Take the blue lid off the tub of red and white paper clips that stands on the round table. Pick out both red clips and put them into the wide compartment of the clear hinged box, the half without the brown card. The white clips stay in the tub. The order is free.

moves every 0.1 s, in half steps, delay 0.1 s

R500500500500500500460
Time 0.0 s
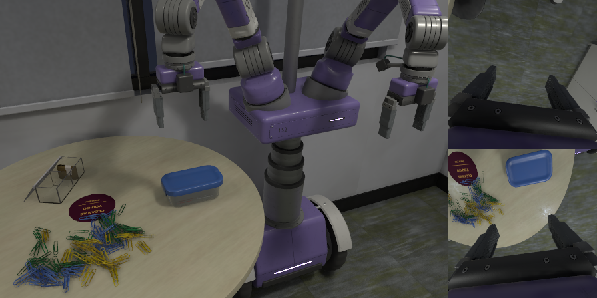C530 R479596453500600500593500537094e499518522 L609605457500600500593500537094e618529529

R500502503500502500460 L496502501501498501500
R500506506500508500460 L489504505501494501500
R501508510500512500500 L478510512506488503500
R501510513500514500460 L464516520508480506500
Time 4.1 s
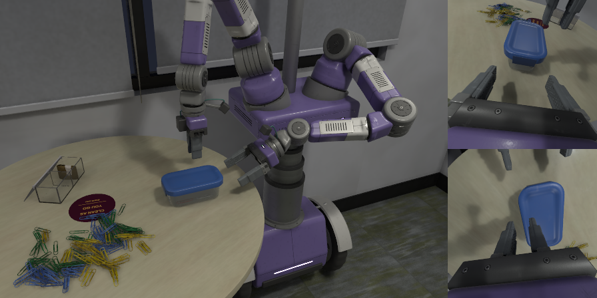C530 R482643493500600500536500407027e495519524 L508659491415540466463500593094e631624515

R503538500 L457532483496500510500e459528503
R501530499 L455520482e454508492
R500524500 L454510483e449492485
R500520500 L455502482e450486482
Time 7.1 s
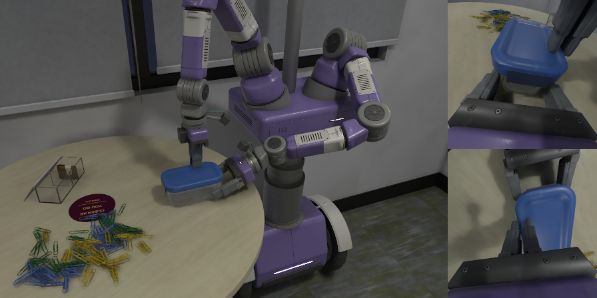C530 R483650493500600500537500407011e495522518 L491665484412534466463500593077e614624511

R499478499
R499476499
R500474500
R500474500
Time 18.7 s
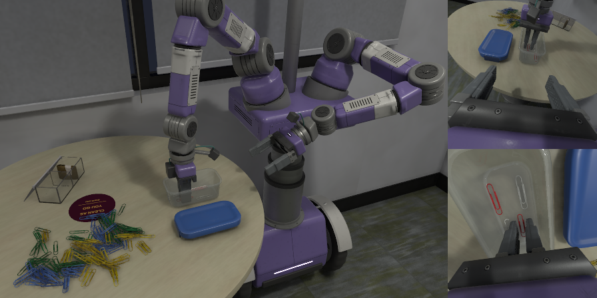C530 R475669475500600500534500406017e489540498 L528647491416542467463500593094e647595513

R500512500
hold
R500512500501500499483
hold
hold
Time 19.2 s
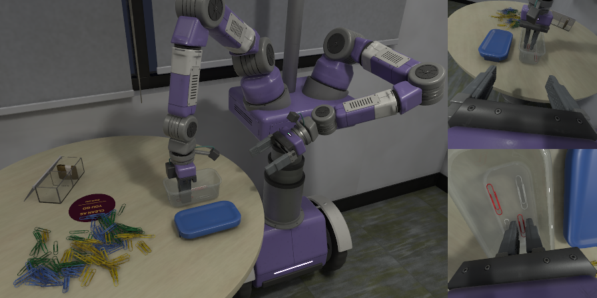C530 R475669475500600500534500406017e489540498 L528647491416542467463500593094e647595513

hold
hold
R500512500500500500500
hold
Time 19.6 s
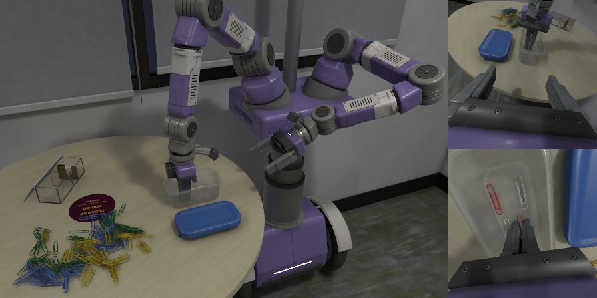C530 R475669475500600500534500406007e489540498 L528647491416542467463500593094e647595513

hold
R500508500500500500508
R500502500
R500494500
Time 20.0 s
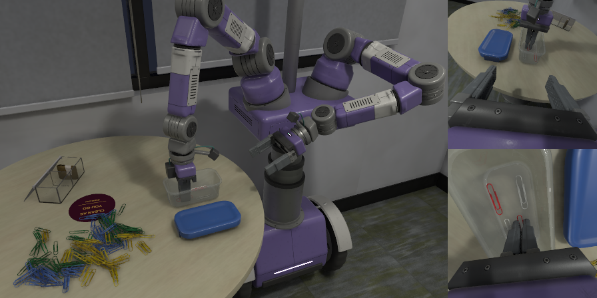C530 R475669475500600500534500406007e489540498 L528647491416542467463500593094e647595513

R500486500
R499476501501500499497
R500462500501500499497
R500456500
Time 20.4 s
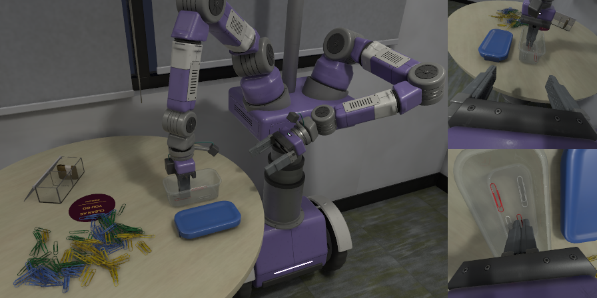C530 R475663475501600500534500406000e490536501 L528647491416543467463500593094e647595513

R500460500
R500478500
hold
hold
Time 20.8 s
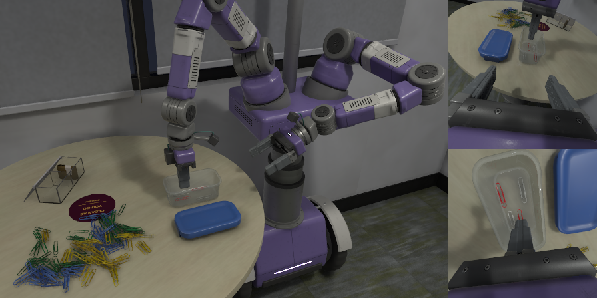C530 R475658475501600500534500406000e492532504 L528647491416542467463500593094e647595513

R501490501
R503476503500500500517
R505458509500498500500
R510450513
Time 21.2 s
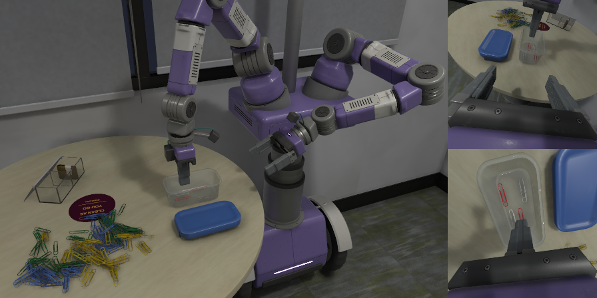C530 R476652476501600500535500406000e493528508 L528647491416542467463500593094e647595513

R510458513500498500500
R507474510
R504488504
hold
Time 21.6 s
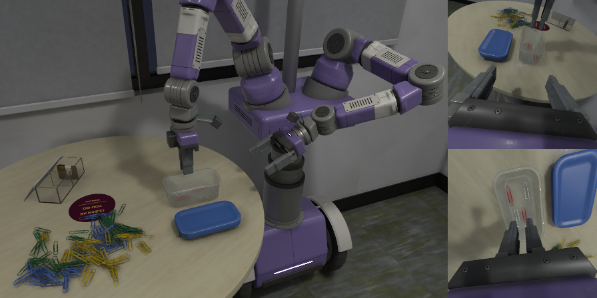C530 R477646479500600500536500407017e495523514 L528647491416542467463500593094e647595513

hold
R500500500
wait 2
R499508499499500501497
R494518497
R489534494500502500500
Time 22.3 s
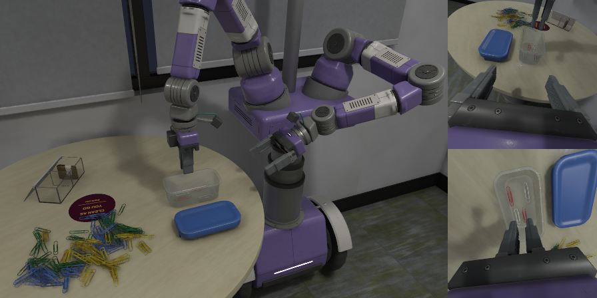C530 R477647478500600500536500407017e495524512 L528647491416542467463500593094e647595513

R486550491500502500497
R488564490500502500500
R489568491500502500497
R492560494500502500500
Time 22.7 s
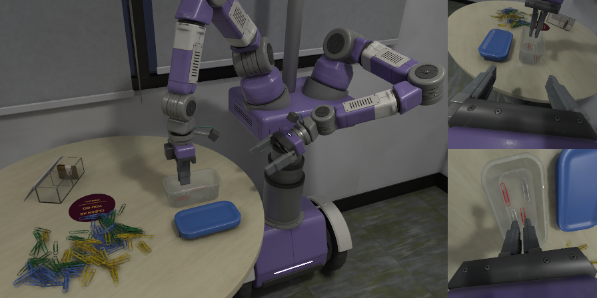C530 R474659477500600500534500406006e491534503 L528647491416542467463500593094e647595513

R496546498500502500497
R500530500
R500520500
R502512496
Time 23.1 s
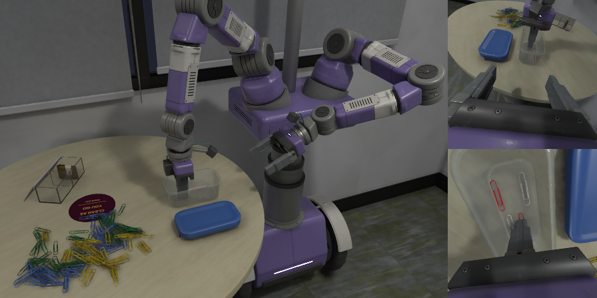C530 R474668476500600500533500406000e488540499 L528647491416542467463500593094e647595513

R503504494
R503506492
R503504492
R503498494
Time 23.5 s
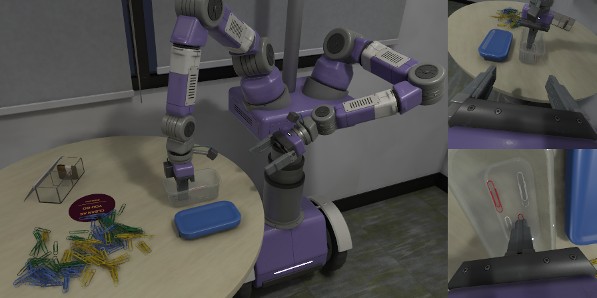C530 R474668475500600500533500406000e489540498 L528647491416542467463500593094e647595513

R503490497500498500517
R500486500
R499490501
hold
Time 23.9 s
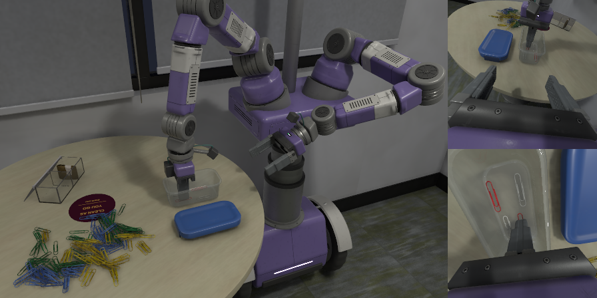C530 R474666475500600500534500406005e490539499 L528647491416542467463500593094e647595513

R500498500
hold
hold
hold
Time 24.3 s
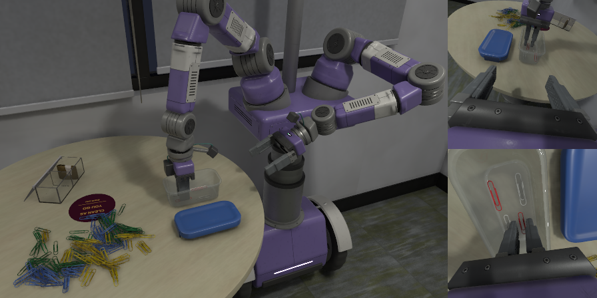C530 R474666475500600500534500406017e490538499 L528647491416542467463500593094e647595513

hold
R500510500
R500518500
R500518500
R500512500
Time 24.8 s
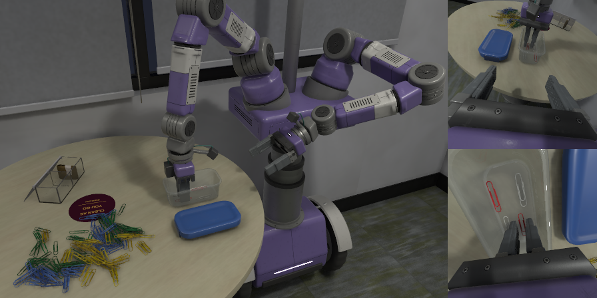C530 R474669475500600500534500406017e489540498 L528647491416542467463500593094e647595513

R500510500
hold
hold
R500512500500500500483
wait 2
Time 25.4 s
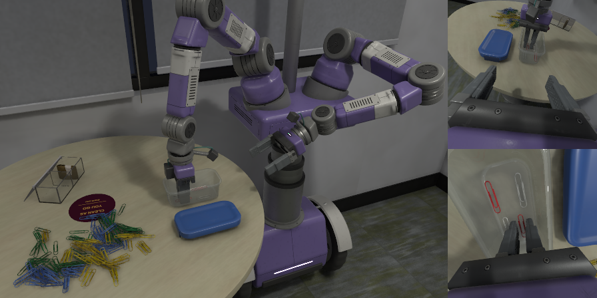C530 R474669475500600500534500406017e489541498 L528647491416542467463500593094e647595513

hold
hold
R500512500
hold
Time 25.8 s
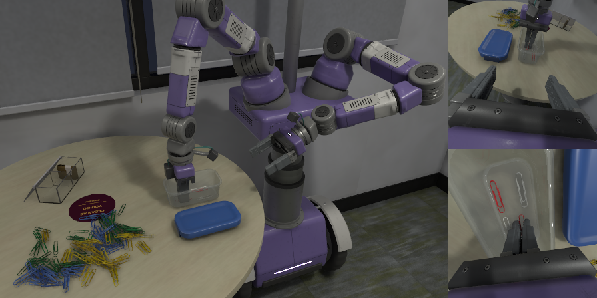C530 R474669475500600500534500406008e489541498 L528647491416542467463500593094e647595513

hold
R500506500500500500508
R500502500
R500494500
R500484500
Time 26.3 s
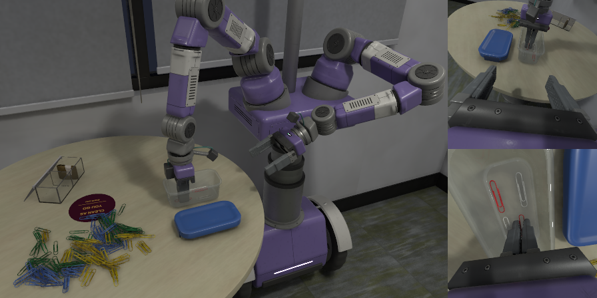C530 R474668475500600500534500406009e489540498 L528647491416542467463500593094e647595513

R500472500
R500462500500500500497
R500456500
R500462500
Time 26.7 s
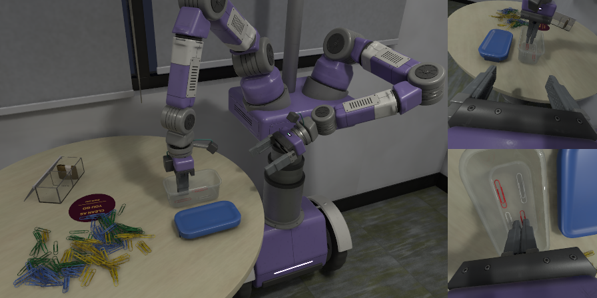C530 R474660475500600500534500406005e491534502 L528647491416542467463500593094e647595513

R500478500
hold
R500500500
hold
hold
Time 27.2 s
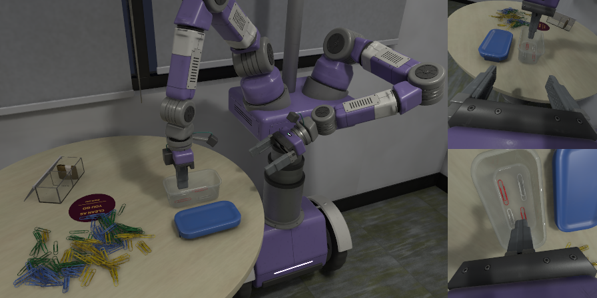C530 R474657475500600500534500406000e492532504 L528647491416542467463500593094e647595513

R500490500
R503476503500500500517
R507460507
R510450513
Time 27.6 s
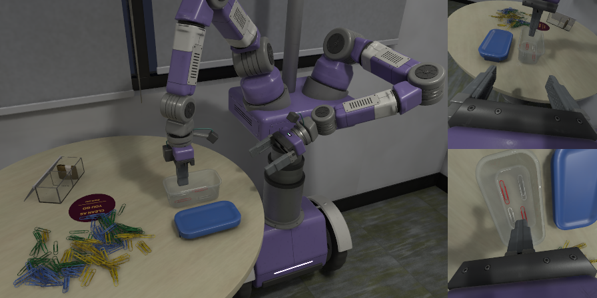C530 R475652476500600500534500406000e494528507 L528647491416542467463500593094e647595513

R510458513
R508474512
R506488506
hold
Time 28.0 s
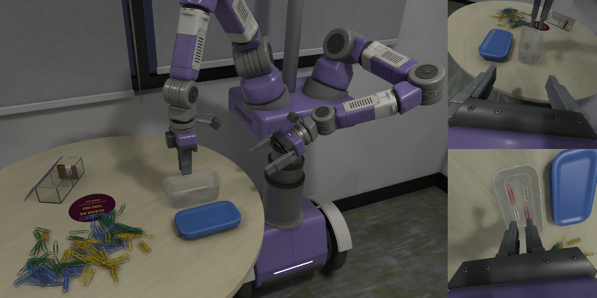C530 R476646478500600500534500406017e495524513 L528647491416542467463500593094e647595513

hold
R497508497
R496518493
R493536490
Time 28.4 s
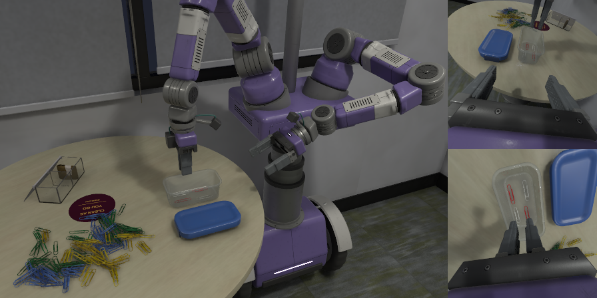C530 R476648477500600500534500406017e495525511 L528647491416542467463500593094e647595513

R490552487500498500500
R490566484
R492570488
R496558493
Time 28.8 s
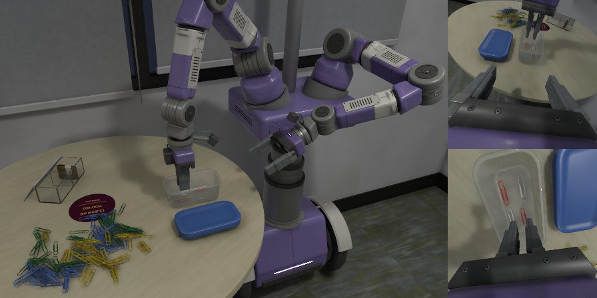C530 R474661474500600500535500406017e491535501 L528647491416542467463500593094e647595513

R500542497
R500528500
R500520500
R500514500
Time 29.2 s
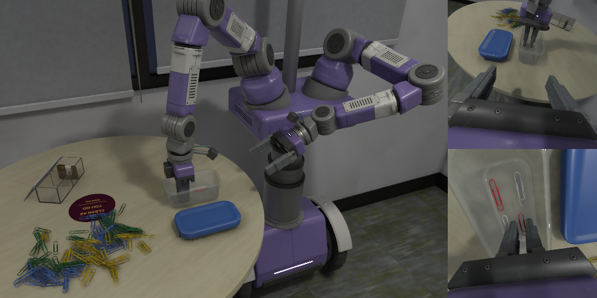C530 R474668474500600500535500406017e489540497 L528647491416542467463500593094e647595513

R500510500
R500510500
hold
hold
R500510500500500500483
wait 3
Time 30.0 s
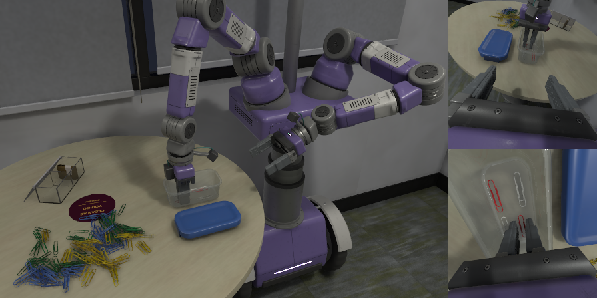C530 R474669474500600500535500406017e489541497 L528647491416542467463500593094e647595513

hold
hold
hold
hold
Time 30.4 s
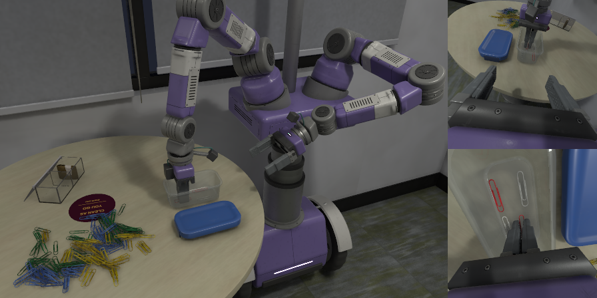C530 R474669474500600500535500406007e489541497 L528647491416542467463500593094e647595513

R500506500500500500508
R500502500
R500494500
R500484500
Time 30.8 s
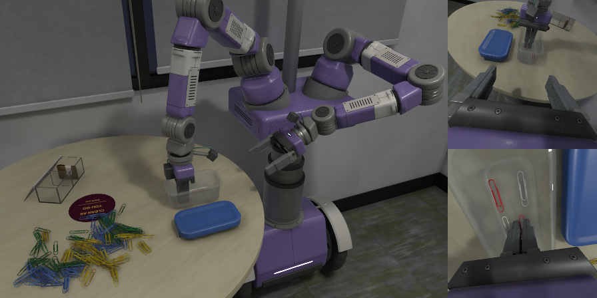C530 R474668474500600500535500406008e489540498 L528647491416542467463500593094e647595513

R500470500
R500460500
R500458500
R500462500
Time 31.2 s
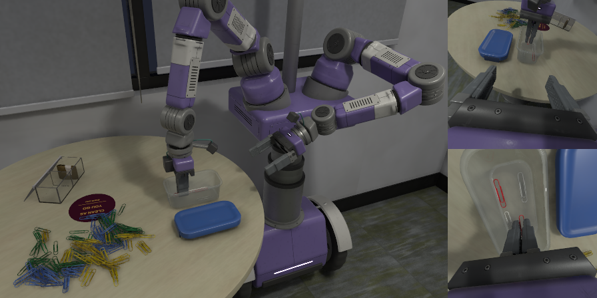C530 R474660474500600500535500406008e491534502 L528647491416542467463500593094e647595513

R500476500
hold
hold
hold
R500490500
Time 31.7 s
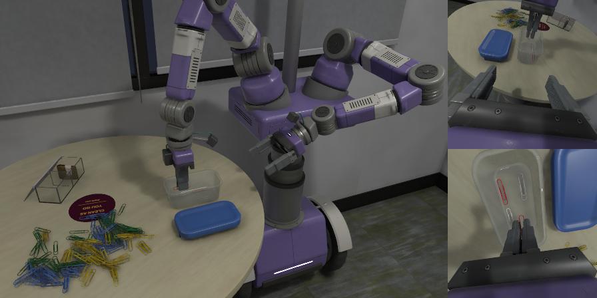C530 R474657474500600500535500406008e492532503 L528647491416542467463500593094e647595513

R499474501
R493450501
R484436501500498500500
R459448503500486500500
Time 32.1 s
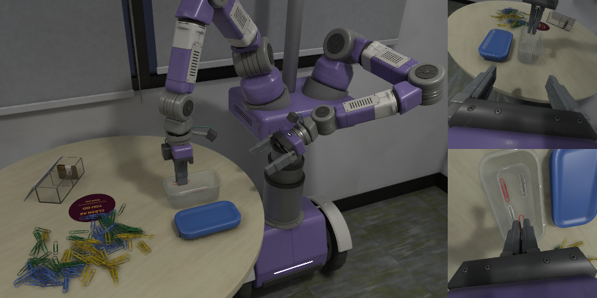C530 R473649474500600499535500406008e494526510 L528647491416542467463500593094e647595513

R432470507500476500500
R411486510501470499500
R402494510500468500500
R399498510499468501500
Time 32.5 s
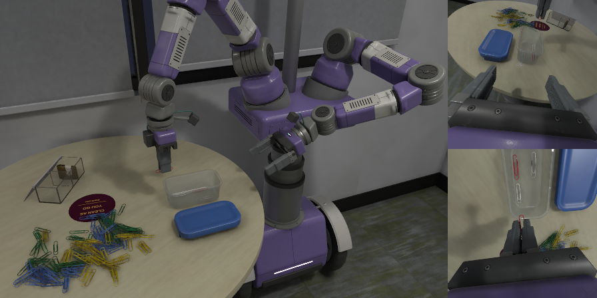C530 R457643476501600500552500414008e487528513 L528647491416542467463500593094e647595513

R398498512501468501500
R395500511501468501500
R396502510499466501500
R398504512497466506500
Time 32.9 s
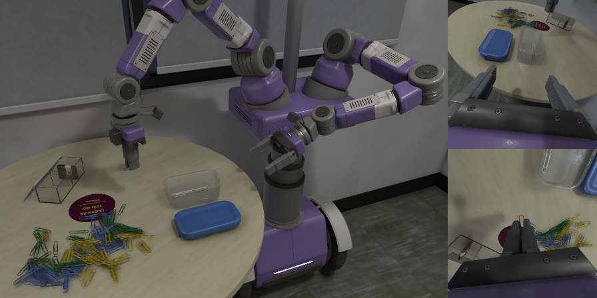C530 R434643478500600500571500430008e478536512 L528647491416542467463500593094e647595513

R398506512498468510500
R395510511498468513500
R395512511497466514500
R395512511497466514500
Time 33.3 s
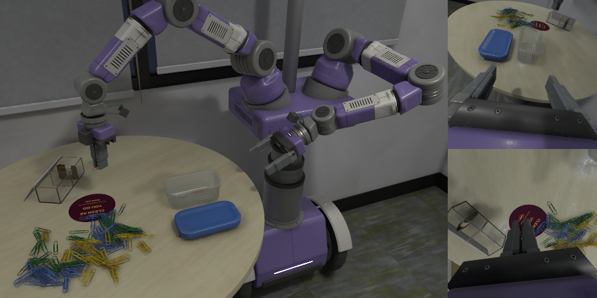C530 R411644481493600498586505450008e468546513 L528647491416542467463500593094e647595513

R396512510497468514500
R406512509498472513500
R419510508497474511500
R443506504497480508500
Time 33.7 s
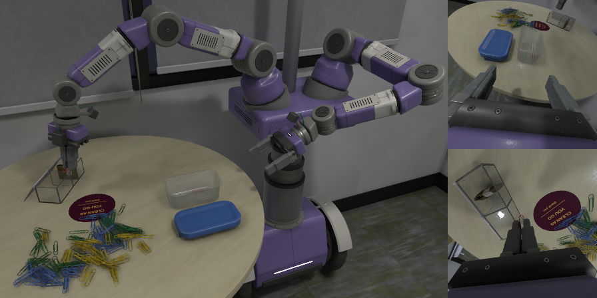C530 R389647483485599494595512471008e459560516 L528647491416542467463500593094e647595513

R465504503498490504500
R484502501500496503500
hold
hold
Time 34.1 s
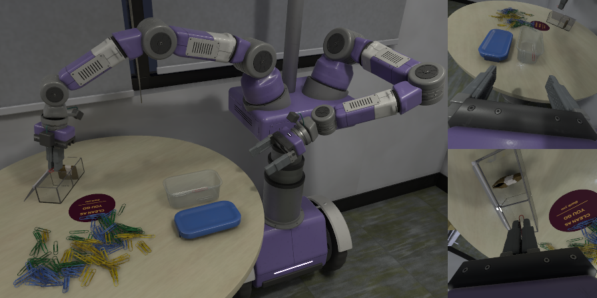C530 R383648484483598492596515478008e457564517 L528647491416542467463500593094e647595513

hold
hold
R496512498
R492528497500498500500
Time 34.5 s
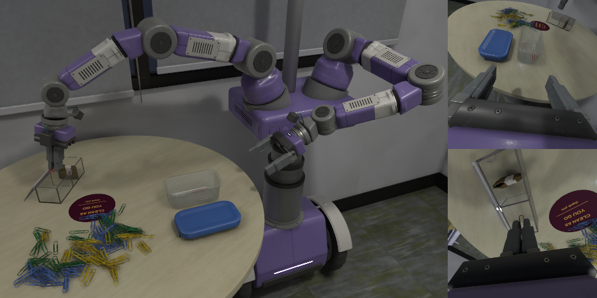C530 R383649484483598492596515478008e457565517 L528647491416542467463500593094e647595513

R487552495
R486568494
R487568495
R490554496
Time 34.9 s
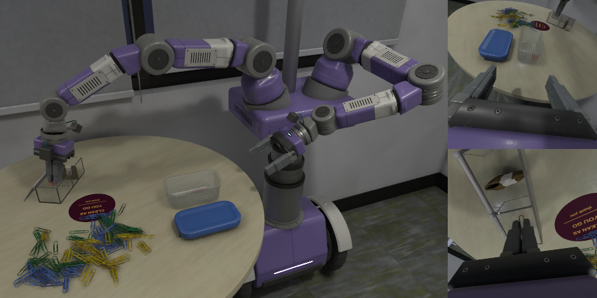C530 R380662483483598492597515479008e454579516 L528647491416542467463500593094e647595513

R494536497
R496524498500500500510
R497512500500500500506
hold
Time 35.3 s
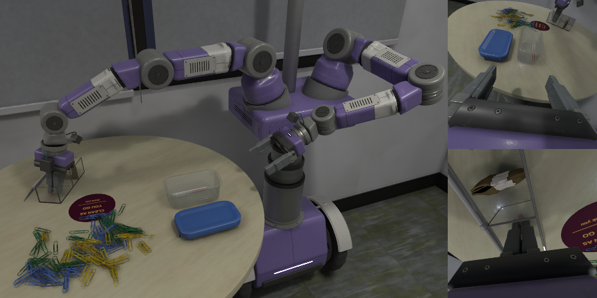C530 R379668482483598492597515479008e453586516 L528647491416542467463500593094e647595513

hold
hold
hold
R500498500
R501488499
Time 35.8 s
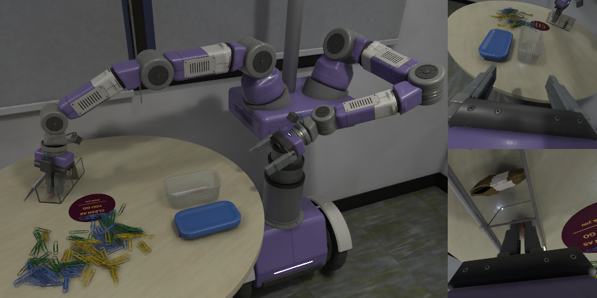C530 R379668482483598492597515479014e453586516 L528647491416542467463500593094e647595513

R503478500
R506472503
R506472503
R503482500
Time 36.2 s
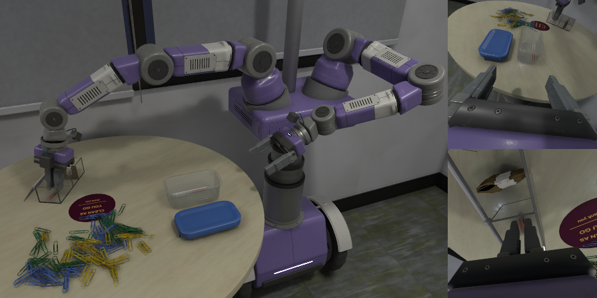C530 R380663483483598492597515479014e454579516 L528647491416542467463500593094e647595513

hold
hold
R503490503
R506472503
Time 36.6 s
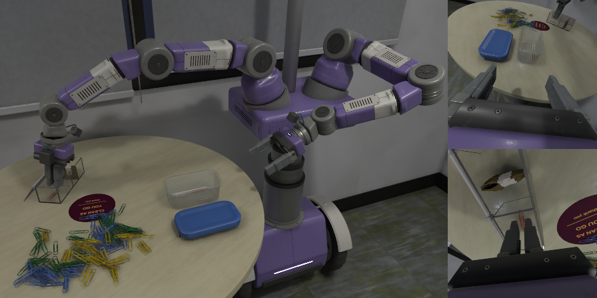C530 R380661483483598492597515479014e454577517 L528647491416542467463500593094e647595513

R510444504
R520426506500500500497
R540432504500508497500
R564452500502518493500
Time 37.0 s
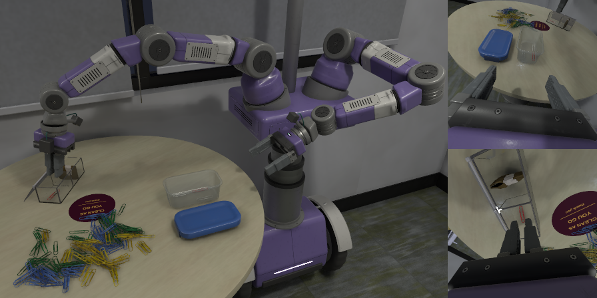C530 R383648484483598492596515478014e458561517 L528647491416542467463500593094e647595513

R589474495503526489500
R603490493503532486500
R612498493503536486497
R612500493503536486500
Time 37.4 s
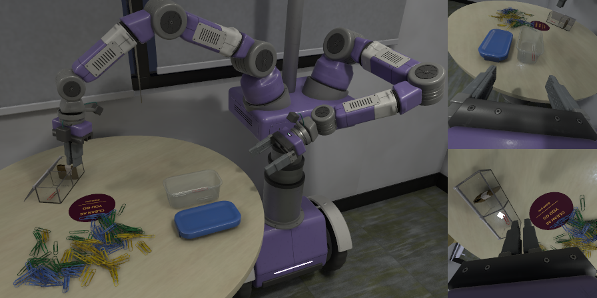C530 R403643483489599496590508458005e468545515 L528647491416542467463500593094e647595513

R612502493503534486497
R612502493503534486500
R611502491502534490500
R609502490500534494500
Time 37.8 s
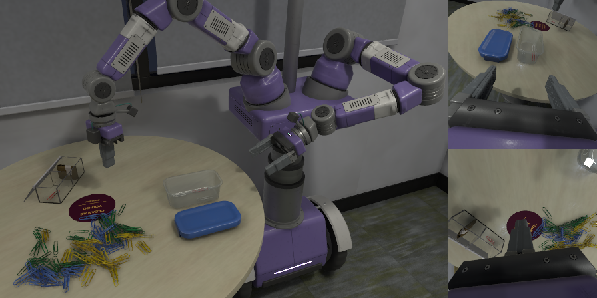C530 R428644481498600499577501436000e478535513 L528647491416542467463500593094e647595513

R609504490500536497500
R608504491501536499500
R608504491501534499500
R608506491501534499500
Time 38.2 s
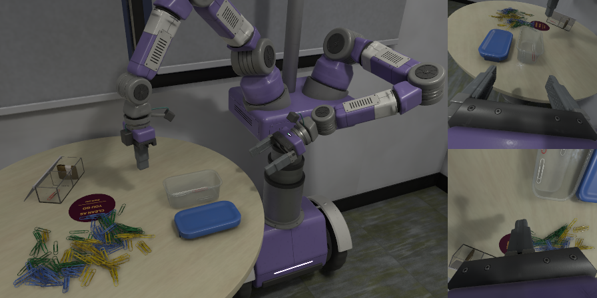C530 R453644479500600500557500418000e488528513 L528647491416542467463500593094e647595513

R601506493500532500500
R588504494500528500500
R562502496500520500500
R537502498501514499500
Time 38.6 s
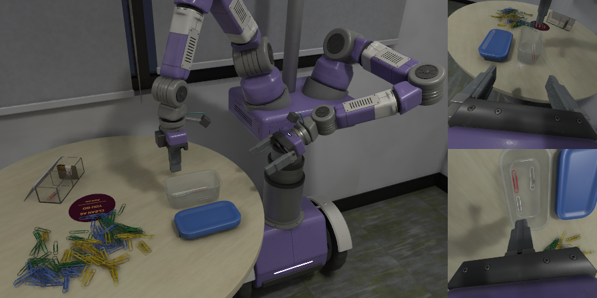C530 R473645477499600500537500407000e496524512 L528647491416542467463500593094e647595513

R517502498
hold
R500500500
hold
